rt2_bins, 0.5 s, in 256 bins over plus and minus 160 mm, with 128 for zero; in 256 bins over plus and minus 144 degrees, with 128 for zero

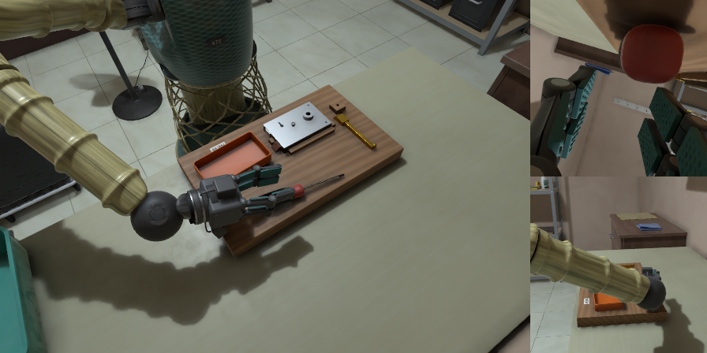R 817 -55 98, 0 97 -22, -100 0 -1, 50. Base. Camera 1142 -181 640, -54 17 -82, 38 92 -6

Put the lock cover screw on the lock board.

0 103 146 180 104 118 141 142 128 128 128
